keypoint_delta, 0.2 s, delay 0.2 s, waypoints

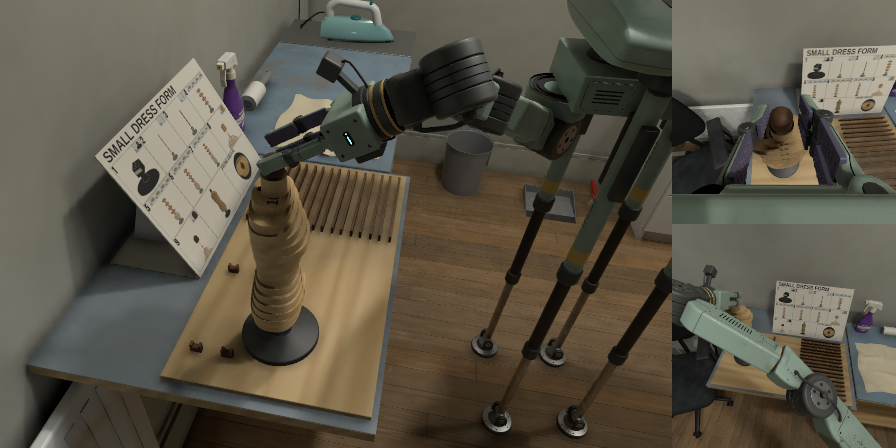R -59 368 563, -81 55 21, 25 0 97, 38. Base. Camera 756, 3 65 76, 100 -4 0

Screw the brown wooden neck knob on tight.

R501500500501500497499501497 B500500500
